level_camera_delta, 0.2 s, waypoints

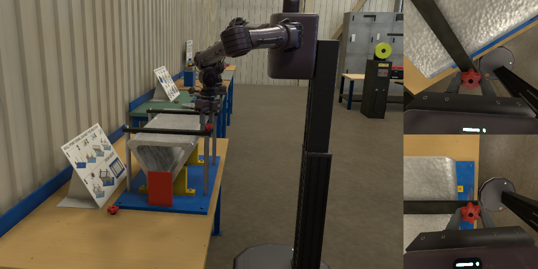R 78 398 1974, 0 100 0, 100 0 -4, 42. L 28 399 1578, -1 100 1, 68 0 73, 42. Base. Camera 715, 0 27 96, 100 -2 0

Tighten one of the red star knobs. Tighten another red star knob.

R501500499500607500490 L499501499500608500490 B500500500
